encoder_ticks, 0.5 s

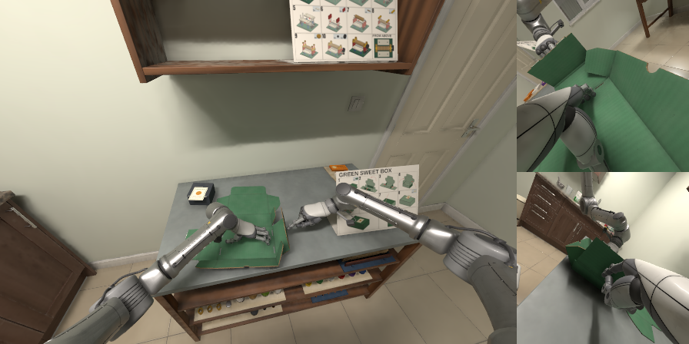R joints 41 53 -50 87 116 -56 -74, 606 -211 70, 4 28 -96, -1 96 28, 0, tips 27 84 103, 31 119 131, 6 43 70, -11 41 63. L joints 31 20 -39 90 60 -72 -45, 577 32 -6, 2 0 -100, -1 100 0, 104, tips 6 40 114, 25 -142 112, 7 -144 112, -12 -143 108. Torso joints 802. Base. Camera 138 -4 717, 81 -2 -59, -3 -100 0
2519,2653,1480,3041,3369,1409,1208,0,27,84,103,31,119,131,6,43,70,-11,41,63,2403,2277,1602,3076,2733,1227,1540,104,6,40,114,25,-142,112,7,-144,112,-12,-143,108,802,0,0,2048

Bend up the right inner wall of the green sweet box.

2620,2677,1390,3135,3274,1420,1404,0,27,85,102,31,122,130,6,43,70,-11,41,63,2403,2269,1598,3047,2745,1235,1521,104,6,35,119,24,-142,112,5,-130,120,-11,-144,108,800,0,0,2048
